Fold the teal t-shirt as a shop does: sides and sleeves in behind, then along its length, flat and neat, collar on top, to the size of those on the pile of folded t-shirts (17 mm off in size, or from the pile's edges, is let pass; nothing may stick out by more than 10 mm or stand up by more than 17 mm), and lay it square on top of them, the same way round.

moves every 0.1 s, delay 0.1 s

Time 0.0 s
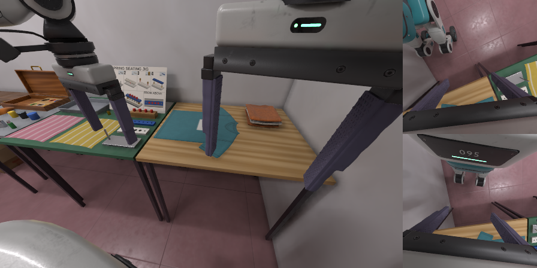C537 R515543284500600500410500543128e578489245 L435559324500600500409500543128e378504277 E525536

hold
B500500503
B500500512
B500500524
R499500500 L499500500 B500500535
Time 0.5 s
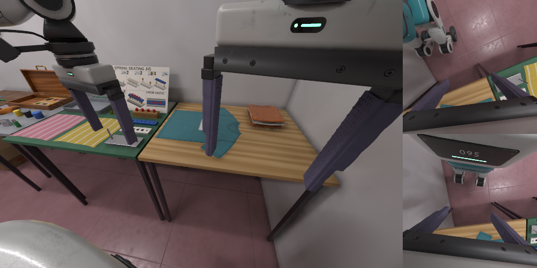C537 R515543284500600500410500543128e578489245 L435559324500600500409500542128e378504277 E525536

B500500546
B500500555
L499500499 B500500563
R499500500 B500500569
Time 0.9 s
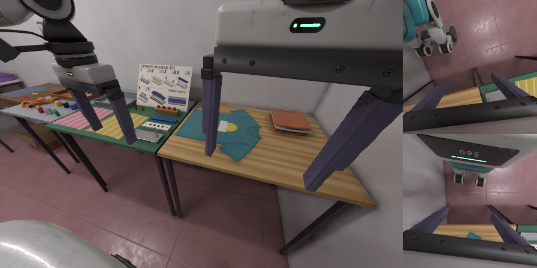C537 R515543284500600500410500543128e578489245 L435559324500600500409500542128e378504277 E525536

B500500573
B500500576
B500500577
B500500576
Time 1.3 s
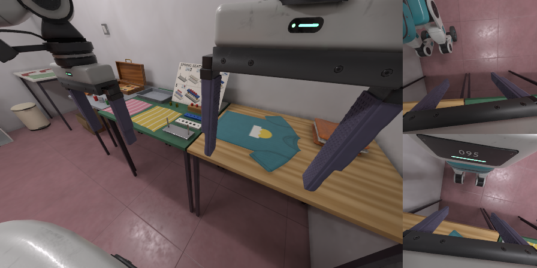C537 R515543284500600500410500543128e578489245 L435559324500600500409500542128e378504277 E525536

B500500573
B500500568
B500500561
B500500553
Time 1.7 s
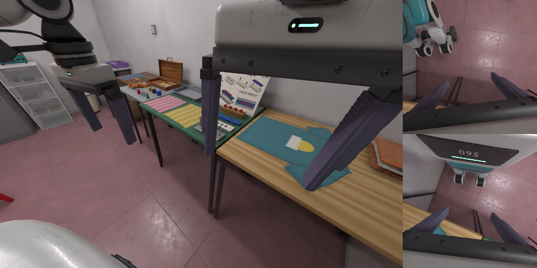C537 R515543284500600500410500543128e578489245 L435559324500600500409500542128e378504277 E525536

B500500544
R501500500 B500500534
L501500501 B500500522
B500500511
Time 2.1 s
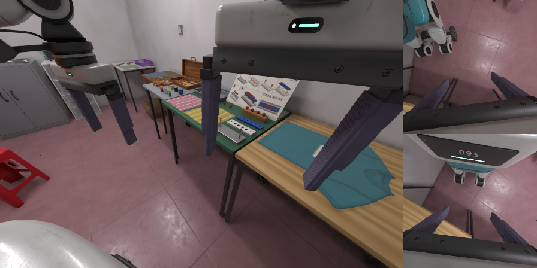C537 R515543284500600500410500543128e578489245 L435559324500600500409500542128e378504277 E525536

R501500500 B505500502
B515500499
B528500499
B541500500
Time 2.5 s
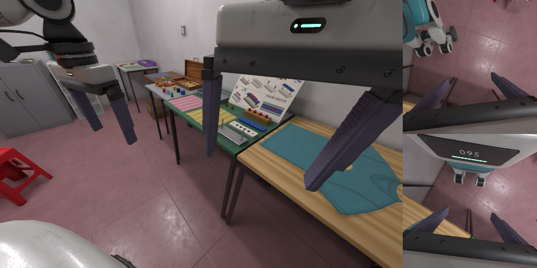C537 R515543284500600500410500543128e578489245 L435559324500600500409500542128e378504277 E525536

B551500500
B558500500
B561500500
B561500500
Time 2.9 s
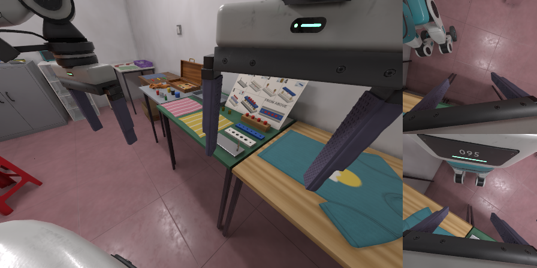C537 R515543284500600500410500543128e578489245 L435559324500600500409500542128e378504277 E525536

B558500500
B552500500
B543500500
B532500500
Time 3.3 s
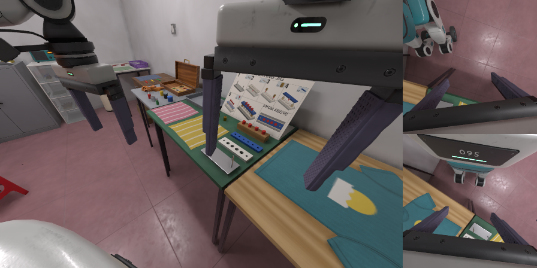C537 R515543284500600500410500543128e578489244 L435559324500600500409500542128e378504277 E525536

B519500499
B506500498
B500500490
B499500476
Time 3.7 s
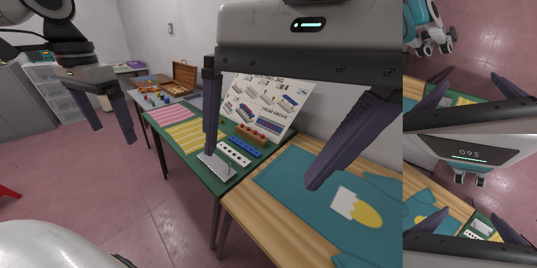C537 R515543284500600500410500543128e578489245 L435559324500600500409500542128e378504277 E525536

L502500501 B500500460
B500500447
R501500499 B500500438
B500500432
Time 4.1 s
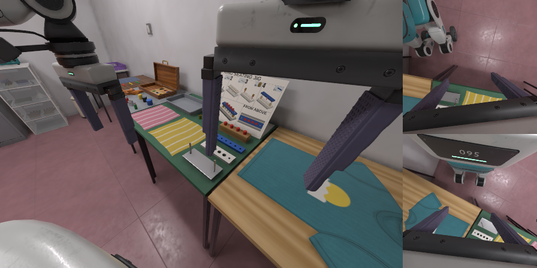C537 R515543284500600500410500543128e578489245 L436559324500600500409500542128e378503277 E525536

L501500500 B501500429
B501500431
B500500436
B500500444
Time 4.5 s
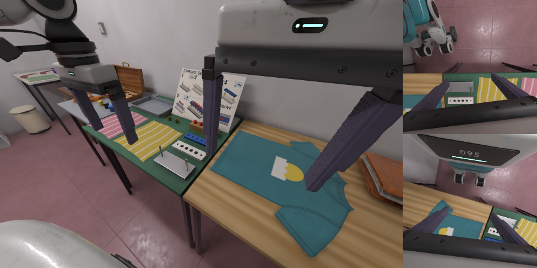C537 R515543284500600500410500543128e578489245 L436559324500600500409500542128e378503277 E525536

L499500500 B500500455
B500500469
L499500500 B500500484
R499500500 L498500499
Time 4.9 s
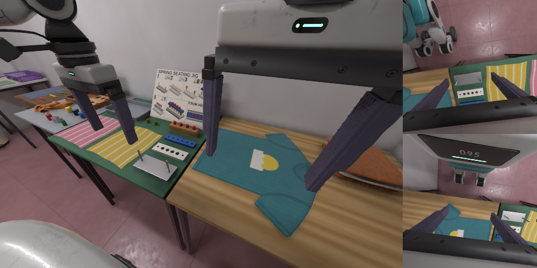C537 R515543284500600500410500543128e578489245 L436559324500600500409500542128e378503277 E525536

R499500501
hold
hold
hold
R500498500 L500498500
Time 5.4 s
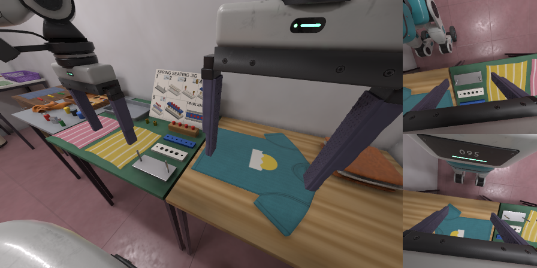C537 R515543284500600500410500543128e578489245 L435559324500600500409500542128e378504277 E525536

R500492500e500492500 L500492500e500492500
R500484500e500483500 L500484500e500483500
R500477500e500478500 L500477500e500478500
R500473500e499477499 L500473500e501476499
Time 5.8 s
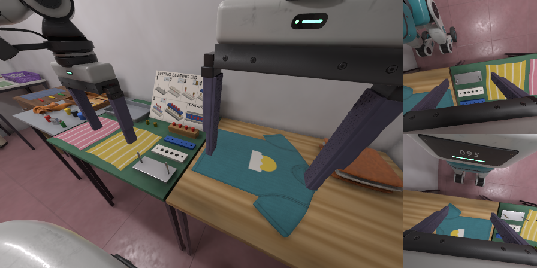C537 R515542284500600500410500543128e578487245 L435558324500600500409500542128e378502277 E525536

R500476500e499478500 L500476500e501477499
R500479499e500480500 L500479500e500479500
R500480500e500480500 L500480500e500480500
R500481500e500480500 L500481500e500480500
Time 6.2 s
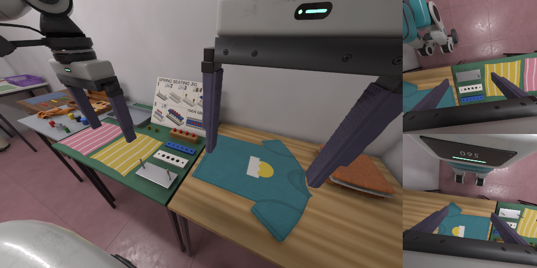C537 R515541284500600500410500543128e578487245 L435557324500600500409500542128e378502277 E525536

R500482500e500480500 L500481500e500481500
R500482500e500481500 L500482500e500481500
R500485500e501482501 L500486500e499483501
R500493500e502488501 L500493500e498490501
